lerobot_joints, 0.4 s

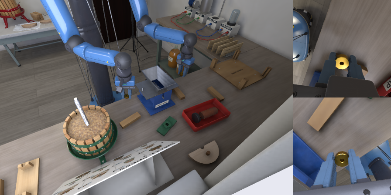R joints -16 8 92 0 -101 -124, 471 -101 110, 0 0 -100, -64 -77 0, 26. L joints 9 17 80 0 -96 83, 535 290 106, 1 0 -100, 100 5 1, 26. Torso joints 802. Base. Camera 965 -405 718, -50 46 -74, 66 75 2
{"right_j1.pos": -16.3, "right_j2.pos": 8.3, "right_j3.pos": 92.0, "right_j4.pos": -0.1, "right_j5.pos": -100.5, "right_j6.pos": -124.1, "right_grip.pos": 28, "left_j1.pos": 9.2, "left_j2.pos": 16.8, "left_j3.pos": 79.7, "left_j4.pos": -0.1, "left_j5.pos": -96.1, "left_j6.pos": 83.4, "left_grip.pos": 28, "t1.pos": 802.0, "forward.pos": 0.0, "left.pos": 0.0, "turn_left.pos": 0.0}

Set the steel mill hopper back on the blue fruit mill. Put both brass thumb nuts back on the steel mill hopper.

{"right_j1.pos": -20.7, "right_j2.pos": 16.0, "right_j3.pos": 94.7, "right_j4.pos": -0.4, "right_j5.pos": -111.1, "right_j6.pos": -147.4, "right_grip.pos": 0, "left_j1.pos": 2.3, "left_j2.pos": 18.3, "left_j3.pos": 89.9, "left_j4.pos": 0.0, "left_j5.pos": -108.0, "left_j6.pos": 117.9, "left_grip.pos": 0, "t1.pos": 802.0, "forward.pos": 0.0, "left.pos": 0.1, "turn_left.pos": 0.0}
